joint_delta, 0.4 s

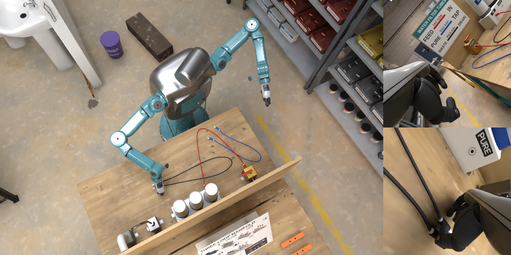R joints 60 84 -60 106 57 -70 36, 453 -521 2, -31 -21 -93, 93 -26 -26, 11, tips 17 28 106, 18 64 107, 6 43 74. L joints 39 110 -30 132 80 -20 17, 478 340 179, 36 -5 -93, -81 47 -34, 14, tips 18 -27 106, 17 -67 108, 6 -43 74. Torso joints 201. Base. Camera 909 -511 1897, -32 20 -93, 60 80 -3

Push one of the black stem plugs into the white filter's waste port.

R451555473547372663598493t500504499i500498500m500500499 L500498502500498498502500t500500501i500501500m500500499 B500500500
